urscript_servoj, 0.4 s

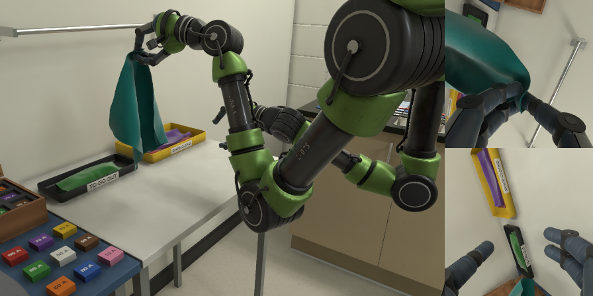R joints -14 -10 126 -47 -30 -130, 592 -162 171, 82 -1 -57, -56 18 -81, 59, tips 0 -39 146, 12 38 147, -12 38 147. L joints -23 26 128 -37 -56 -153, 665 85 426, 88 0 -47, 46 21 86, 0, tips 0 6 146, 12 -5 146, -12 -1 147. Torso joints 610. Base. Camera -16 733 549, 52 -77 -37, -82 -57 2
servoj([-0.2525, -0.1738, 2.2017, -0.8259, -0.5217, -2.2737]) # right
rq_move(135) # right
set_thumb([0.000, -0.039, 0.146]) # right
set_index([0.012, 0.038, 0.147]) # right
set_middle([-0.012, 0.038, 0.147]) # right
servoj([-0.3995, 0.4491, 2.2315, -0.6435, -0.9838, -2.6710]) # left
rq_move(255) # left
set_thumb([0.000, 0.006, 0.146]) # left
set_index([0.012, -0.005, 0.146]) # left
set_middle([-0.012, -0.001, 0.147]) # left
set_torso([0.610])
set_base([0.000, 0.000, 0.0000])

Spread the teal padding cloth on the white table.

servoj([-0.2472, -0.1737, 2.2035, -0.8155, -0.5242, -2.2406]) # right
rq_move(134) # right
set_thumb([0.000, -0.038, 0.146]) # right
servoj([-0.4178, 0.4512, 2.2096, -0.7598, -0.9979, -2.5032]) # left
set_thumb([0.000, -0.025, 0.125]) # left
set_index([0.012, 0.019, 0.133]) # left
set_middle([-0.012, 0.024, 0.132]) # left
